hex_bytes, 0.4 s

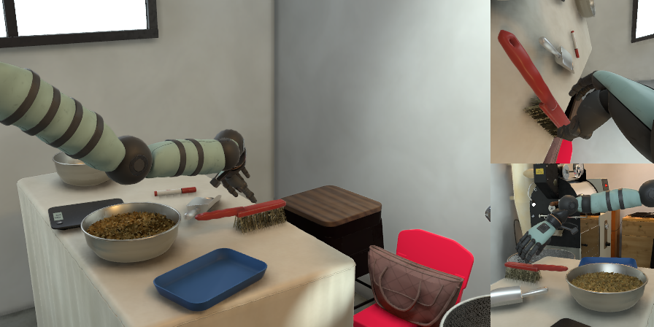R -9 564 1522, 50 82 28, -52 3 85, 66, tips 15 6 125, 24 87 126, 5 87 125, -14 87 122, -36 85 109. Camera 667, 0 30 95, 100 1 0

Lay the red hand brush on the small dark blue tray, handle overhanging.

91A80398880280880065A80081D8007FD7CC8008007E08008037DF8008007F3800
